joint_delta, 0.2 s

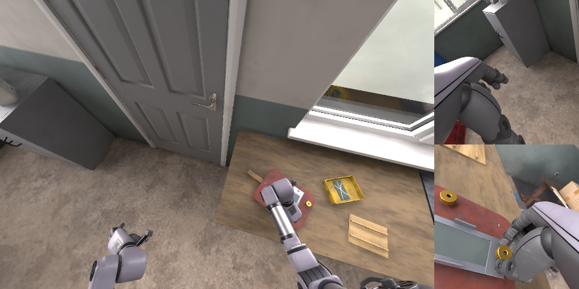R joints -12 6 88 -9 -110 158, 203 -377 57, 0 -1 -100, -93 -37 0, 18, tips 15 30 124, 22 63 125, 5 63 125, -12 43 55, -28 40 51. L joints -32 26 130 164 75 -107, 294 325 179, 13 2 -99, -61 -79 -9, 96, tips 15 12 123, 26 -105 124, 5 -106 125, -16 -106 122, -40 -102 103. Torso joints 659. Base. Head -15 63. Camera 221 -16 952, 44 -12 -89, -26 -97 0

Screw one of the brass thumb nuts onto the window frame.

R499501501504498505486t500499500i500499500m500499500r500499501l500500500 B500500500
